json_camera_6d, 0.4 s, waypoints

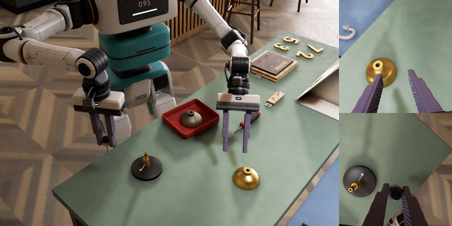R -184 81 1004, 2 78 62, -98 -11 17, 25. L 201 109 1062, -7 99 -9, -99 -6 11, 48. Base. Camera 1677, -1 -78 -63
{"right": {"position": [-0.184, 0.081, 1.004], "rotation": [-0.200, 0.615, -0.763, -0.980, -0.112, 0.166], "gripper": 0.025}, "left": {"position": [0.201, 0.109, 1.062], "rotation": [-0.100, -0.093, -0.991, -0.992, -0.063, 0.106], "gripper": 0.048}, "base": [0.000, 0.000, 0.000]}

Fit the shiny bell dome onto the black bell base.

{"right": {"position": [-0.184, 0.080, 1.004], "rotation": [-0.200, 0.616, -0.762, -0.980, -0.111, 0.167], "gripper": 0.000}, "left": {"position": [0.232, 0.142, 1.021], "rotation": [-0.009, -0.109, -0.994, -1.000, 0.013, 0.007], "gripper": 0.056}, "base": [0.000, 0.000, 0.000]}
